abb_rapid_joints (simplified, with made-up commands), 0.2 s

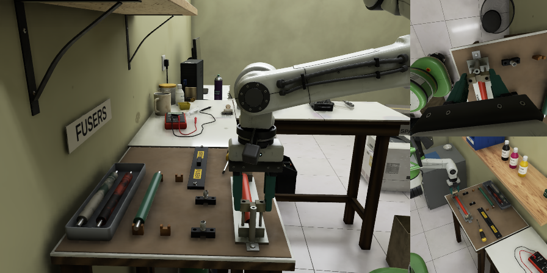R joints -94 76 107 98 -73 -76 80, 648 286 78, 0 0 -100, 100 3 0, 47. Torso joints 423. Base. Camera 698 876 398, 7 -95 -31, -100 -7 0
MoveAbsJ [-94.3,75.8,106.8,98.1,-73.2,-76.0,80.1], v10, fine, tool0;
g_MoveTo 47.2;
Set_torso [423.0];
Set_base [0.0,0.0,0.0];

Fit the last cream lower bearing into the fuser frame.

MoveAbsJ [-94.3,75.2,107.1,97.5,-72.7,-75.6,80.4], v40, fine, tool0;
g_MoveTo 37.4;
Set_base [0.1,0.1,0.0];
